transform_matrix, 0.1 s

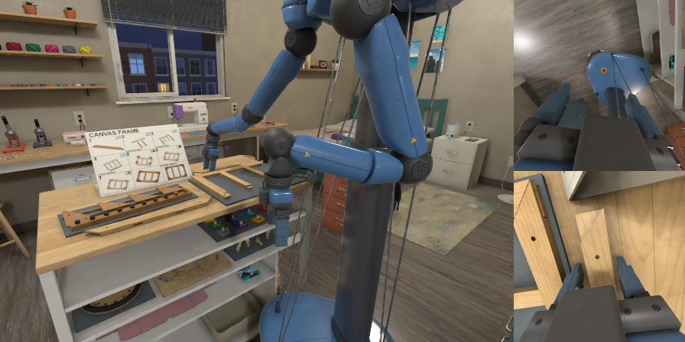R 453 -625 16, 17 11 -98, 50 -86 0, 57. L 235 205 115, 0 0 -100, 0 -100 0, 94. Base. Camera 357 799 472, -11 -94 -31, -99 12 -1
right matrix: 0.847 0.503 0.174 0.453 0.492 -0.864 0.105 -0.625 0.203 -0.004 -0.979 0.016; gripper: 0.057
left matrix: 1.000 0.000 0.000 0.235 0.000 -1.000 0.000 0.205 0.000 0.000 -1.000 0.115; gripper: 0.094
base: 0.000 0.000 0.000

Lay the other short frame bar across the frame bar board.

right matrix: 0.847 0.503 0.176 0.452 0.491 -0.865 0.106 -0.625 0.205 -0.004 -0.979 0.017; gripper: 0.017
left matrix: 1.000 0.000 0.000 0.236 0.000 -1.000 0.000 0.206 0.000 0.000 -1.000 0.115
